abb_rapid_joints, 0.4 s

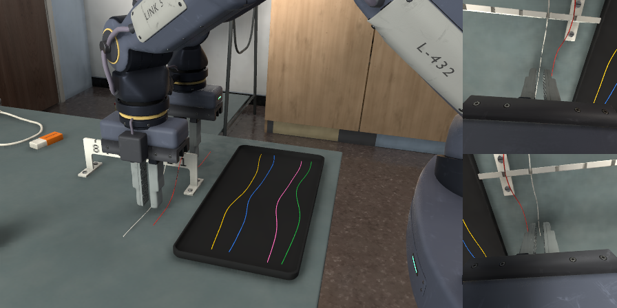R joints -9 52 10 77 -32 61 -57, 554 -87 872, 0 0 -100, 100 0 0, 11. L joints -10 53 10 76 -31 62 -56, 553 74 872, -1 0 -100, -100 0 1, 11. Torso joints 485. Base. Camera 287 592 1215, 24 -87 -43, -96 -28 2
T_ROB_R: MoveAbsJ [-8.6,51.8,10.1,77.0,-31.7,61.5,-56.8], vmax, fine, tool0;
T_ROB_R: g_MoveTo 10.7;
T_ROB_L: MoveAbsJ [-9.7,52.6,10.4,76.3,-31.3,61.7,-56.0], vmax, fine, tool0;
T_ROB_L: g_MoveTo 10.8;
Set_torso [485.4];
Set_base [0.0,0.0,0.0];

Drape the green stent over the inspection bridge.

T_ROB_R: MoveAbsJ [-10.2,45.1,10.5,84.2,-30.6,61.6,-53.1], vmax, fine, tool0;
T_ROB_L: MoveAbsJ [-10.3,45.3,11.0,84.5,-30.8,61.2,-54.5], vmax, fine, tool0;
Set_base [0.2,-0.2,0.0];
